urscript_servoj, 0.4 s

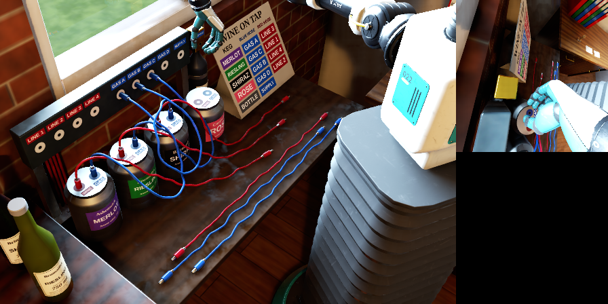R joints 10 80 59 -106 106 -34, 315 -637 318, 42 9 -90, -91 0 -42, 22, tips 15 28 124, 21 65 125, 4 65 126, -12 66 122, -28 68 110. Torso joints 452. Base. Camera 710 596 1187, -26 -65 -72, -93 36 1
servoj([0.1745, 1.4000, 1.0323, -1.8562, 1.8475, -0.5851])
rq_move(195)
set_thumb([0.015, 0.028, 0.124])
set_index([0.021, 0.065, 0.125])
set_middle([0.004, 0.065, 0.126])
set_ring([-0.012, 0.066, 0.122])
set_little([-0.028, 0.068, 0.110])
set_torso([0.452])
set_base([0.000, 0.000, 0.0000])

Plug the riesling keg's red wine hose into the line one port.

servoj([-0.0170, 1.3977, 0.9569, -1.8186, 1.8622, -0.4258])
set_middle([0.004, 0.066, 0.125])
set_base([0.000, 0.000, -0.0001])
